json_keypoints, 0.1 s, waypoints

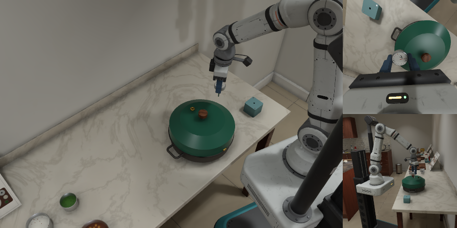R 435 147 230, 0 -1 -100, -78 63 -1, 42. Base. Camera -339 706 1128, 60 -27 -75, -42 -91 0
{"arm": {"points": [434.3, 147.6, 349.6, 458.8, 127.6, 229.8, 410.7, 166.4, 229.5]}, "base": [0.0, 0.0, 0.000]}

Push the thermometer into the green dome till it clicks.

{"arm": {"points": [439.1, 237.4, 344.9, 459.7, 221.5, 224.9, 418.3, 253.0, 224.9]}, "base": [0.9, 0.0, 0.000]}
